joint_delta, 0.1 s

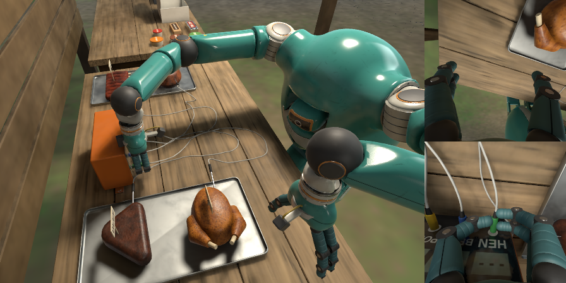R joints 109 44 -74 63 90 -89 -40, 641 -142 37, 4 -1 -100, 12 99 -1, 4, tips 0 -12 128, 12 9 130, -12 8 130. L joints 106 88 -62 113 -74 98 -38, 448 288 141, 0 0 -100, 0 -100 0, 126, tips 0 75 145, 12 -74 147, -12 -74 147. Torso joints 402. Base. Camera 716 423 641, -36 -63 -69, -86 51 -1

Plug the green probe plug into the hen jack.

R503487500459495503475496t500513491i500490493m500488493 L500497499496499500498500 B500500500
